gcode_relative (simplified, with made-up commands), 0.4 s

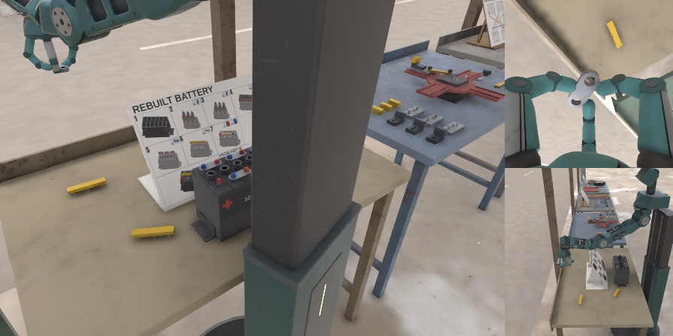R 664 19 326, 0 0 -100, -12 99 0, 27, tips 0 -27 137, 17 10 135, -17 10 135. Base. Camera -328 425 664, 51 -64 -57, -78 -62 1

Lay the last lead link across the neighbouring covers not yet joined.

G91 G1 X-0.5 Y-0.9 Z0.4 A0.0 B0.0 C0.0 S12.7
M100 (base) -0.1 0.0 -6.6
